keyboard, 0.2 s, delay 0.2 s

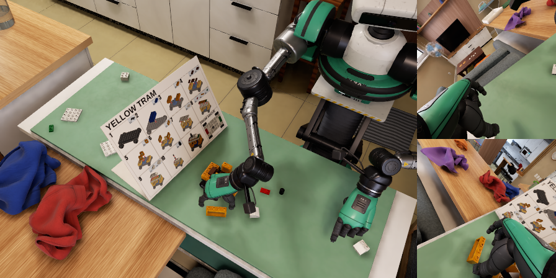R 26 941 488, 0 100 1, -100 0 9, 51, tips 15 2 125, 15 92 126, 6 44 75, -10 41 66, -22 39 60. L 357 875 391, -1 100 0, 54 1 84, 48, tips 15 -4 124, 15 -89 125, 6 -44 74, -10 -41 66, -22 -39 59. Base. Camera 1017, 0 78 62, 100 0 0

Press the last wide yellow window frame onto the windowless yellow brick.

R> f9 w1
